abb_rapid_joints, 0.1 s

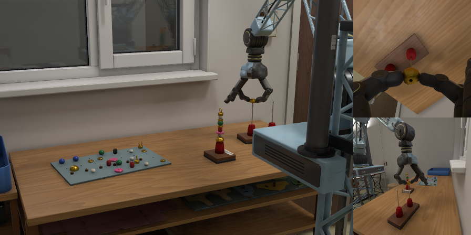R joints 21 39 12 94 -10 49 -47, 758 -154 180, 0 1 -100, 74 67 0, 26, tips 0 -27 158, 30 107 171, 0 22 160, -30 101 174. Torso joints 484. Base. Camera -875 940 629, 88 -39 -26, -41 -91 0
MoveAbsJ [21.2,38.6,12.2,93.6,-9.6,48.9,-47.3], vmax, fine, tool0;
g_MoveTo 25.8;
Set_thumb [0.0,-27.3,158.2];
Set_index [30.3,106.8,171.1];
Set_middle [0.0,21.8,159.9];
Set_ring [-30.3,100.7,174.1];
Set_torso [484.2];
Set_base [0.0,0.0,0.0];

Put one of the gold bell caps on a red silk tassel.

MoveAbsJ [21.0,39.7,12.0,93.5,-9.8,47.9,-47.2], vmax, fine, tool0;
g_MoveTo 11.2;
Set_thumb [0.0,-23.4,156.7];
Set_index [30.3,108.1,170.5];
Set_middle [0.0,16.6,157.8];
Set_ring [-30.3,100.3,174.3];
